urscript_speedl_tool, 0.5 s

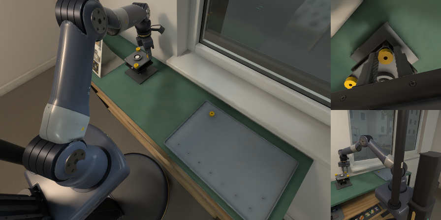R -131 567 698, 1 100 0, 34 0 -94, 30. Base. Camera 691, -6 86 51, 100 7 0

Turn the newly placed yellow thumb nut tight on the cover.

speedl(in_tool([-0.001, -0.003, 0.001, 0.01, 0.00, -2.20]), a=5)
rq_move(186)
set_base([0.000, 0.000, 0.000])
